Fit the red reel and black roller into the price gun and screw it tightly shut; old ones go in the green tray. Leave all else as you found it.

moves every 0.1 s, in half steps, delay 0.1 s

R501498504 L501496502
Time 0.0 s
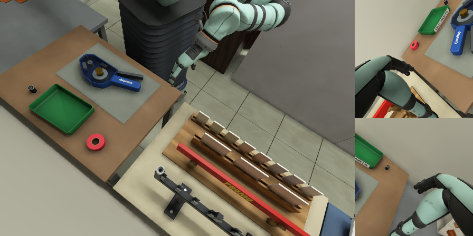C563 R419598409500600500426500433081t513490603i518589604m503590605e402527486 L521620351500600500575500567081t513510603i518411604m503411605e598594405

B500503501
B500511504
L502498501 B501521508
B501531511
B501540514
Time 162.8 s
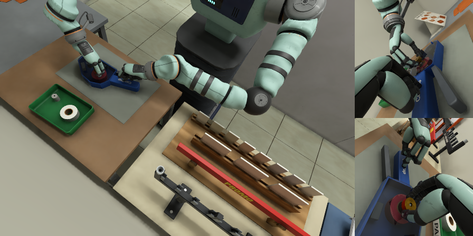C563 R446646368500600500559500419018t512524604i520554605m505554605e436584455 L472648362457590502590544495000t518463568i514457605m505463563e579619330

R500500500500574500500 Li500500499
R500500500501574498500 Li500500499
R502500501501578498500 Li500500499
R502500501500586500500 Li500500499
R500500500500592500500 Li500500499
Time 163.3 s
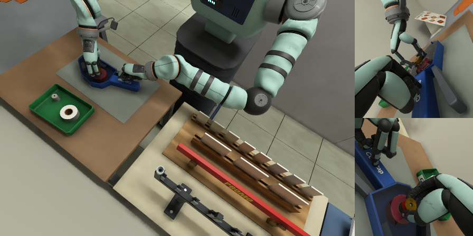C563 R446646368501600500489500401018t511524604i520554605m505555605e436577460 L472648362457590502590544495000t518463568i514457605m505463563e579619330

R500500500500600500500t504515496m500491497 Li500500499
R500500500502602501500t504513497i498492498m500493497 Li500500499
R500498500502578501500t501505499i499497499m500497499 Li500500499
R500498500501544503500t499500500i500500499m500501500 Li500500499
R500500500502486501500t499499500i500501500m500501500e500494504 Li500500499
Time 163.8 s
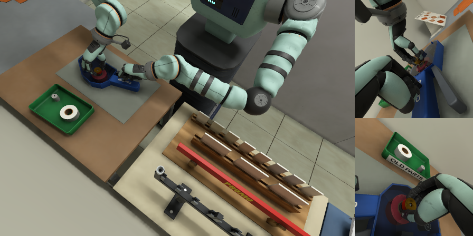C563 R446646368501600499417500444019t512524604i520555606m505555605e436582449 L472648362457590503590544495000t518463568i514457605m505463563e579619330

R498500499502428501500t500498500i500502500m500502500 Li500500499
R497500501502402501500t500498499i500502500m500502500 Li500500499
R496500502500398500500t500496499i500505500m500504500 Li500500499
R497500501500404500500t500495500i500505500m500505500 Li500500499
R498498499500412500500t501496501 Li500500499
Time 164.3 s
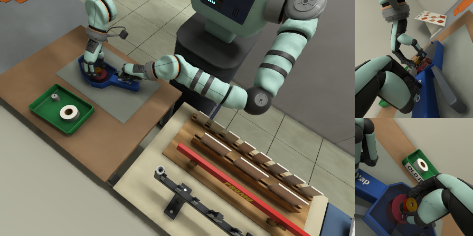C563 R447646369501600500462501407025t511521604i520558605m505559605e436579458 L472648362457590502590544495000t518463568i514457605m505463563e579619330

R497496498498420499500m501502500 Li500500499
R496496495498424499500 Li500500499
R498498496498424499500 Li500500499
R499500497498422499500 Li500500499
R501498498500418500500 Li500500499
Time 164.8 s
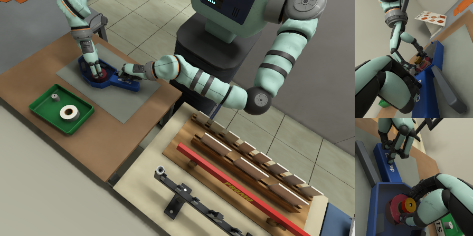C563 R446646368500600500538500408033t512517605i520562605m506562605e436580458 L472648362457590502590544495000t518463568i514457605m505463563e579619330

R501498498500410500500t500502500i500498500m500498500 Li500500499
R501498498500404500500 Li500500499
R501500498500398500500t500503500e515518414 Li500500499
R501500498500394500500t500506500i500494500m500495500 Li500500499
R501498498501396503500m500495500 Li500500499
